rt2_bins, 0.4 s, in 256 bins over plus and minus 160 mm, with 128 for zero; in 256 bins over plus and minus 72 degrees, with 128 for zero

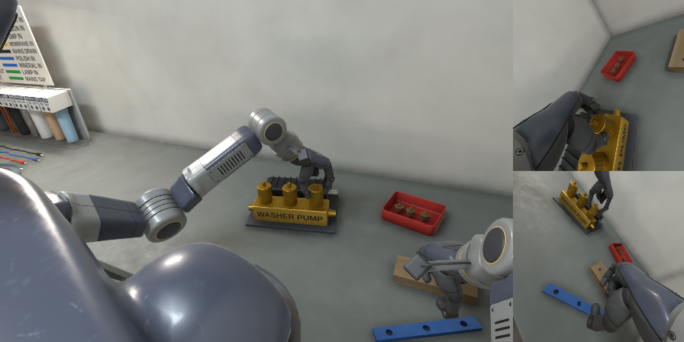R 448 -339 96, 0 0 -100, 84 54 0, 22, tips 17 21 107, 17 72 108, 6 44 74, -10 40 66, -21 39 59. L 638 -37 103, 0 1 -100, -86 51 1, 30, tips 15 -25 124, 24 -70 125, 6 -70 125, -9 -41 59, -21 -40 54. Base. Camera -1 -334 594, 69 51 -51, 54 -84 -11

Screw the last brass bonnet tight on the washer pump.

0 128 128 128 128 128 128 198 128 128 128 128 128 128 128 128 128 128 128 128 128 128 128 128 128 128 128 128 58 213 128 138 132 129 123 130 128 123 130 128 128 128 128 128 127 128 128 128
